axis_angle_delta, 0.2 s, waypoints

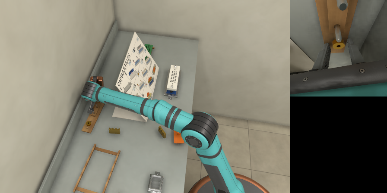R 744 -568 28, -4 -48 -88, 100 -7 0, 38. Base. Camera 550 377 1185, -4 -64 -77, -100 6 1

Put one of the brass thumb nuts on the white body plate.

position: 0.0 0.0 -0.1; rotation: 0.60 0.08 0.79 0.2; gripper: 1.3
base: 0.0 0.0 0.0
